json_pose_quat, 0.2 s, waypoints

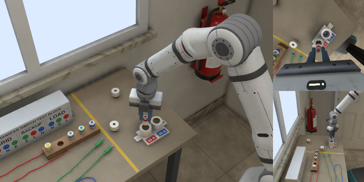R 559 -49 109, -1 0 -100, -88 -47 1, 20. Camera 93 595 1047, 44 -55 -71, -78 -62 0
{"arm": {"position": [0.559, -0.049, 0.109], "rotation": [0.001, 0.856, -0.517, -0.004], "gripper": 0.020}}

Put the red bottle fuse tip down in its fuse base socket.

{"arm": {"position": [0.559, -0.051, 0.093], "gripper": 0.000}}
